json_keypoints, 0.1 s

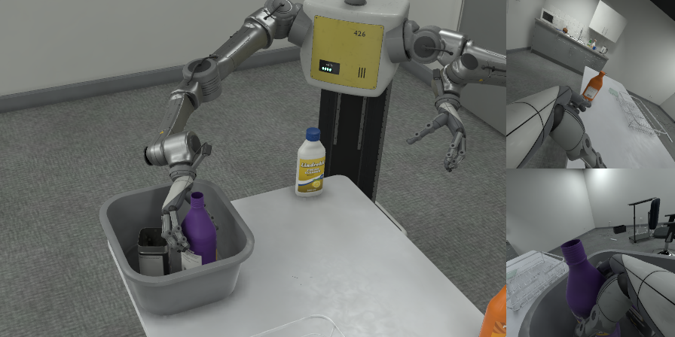R 939 -130 153, 27 69 -67, 93 -36 0, 84, tips 10 1 134, 25 101 136, 7 102 136, -11 101 131. L 527 330 261, 74 -47 -49, -49 -87 9, 104, tips 9 10 133, 25 -112 135, 6 -113 135, -11 -113 131. Camera 2106 430 1200, -78 -29 -55, -36 93 2
{"right": {"points": [905.8, -213.8, 232.7, 890.0, -111.5, 152.7, 987.1, -149.4, 152.9], "thumb": [10.4, 0.7, 133.9], "index": [24.6, 100.7, 135.6], "middle": [6.7, 101.6, 135.5], "ring": [-11.4, 100.6, 131.2]}, "left": {"points": [438.8, 385.7, 319.4, 497.3, 276.1, 266.7, 557.6, 383.5, 255.2], "thumb": [8.8, 9.9, 133.1], "index": [24.9, -112.5, 134.8], "middle": [6.5, -112.5, 135.3], "ring": [-11.4, -113.3, 131.3]}}

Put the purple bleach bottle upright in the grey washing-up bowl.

{"right": {"points": [904.6, -216.9, 237.3, 886.4, -113.6, 157.2, 988.2, -153.4, 157.5], "thumb": [9.9, -2.3, 133.9], "index": [24.6, 104.7, 135.6], "middle": [6.7, 104.5, 135.6], "ring": [-11.4, 105.6, 131.2]}, "left": {"points": [438.9, 385.6, 319.4, 497.4, 276.0, 266.6, 557.7, 383.4, 255.3]}}
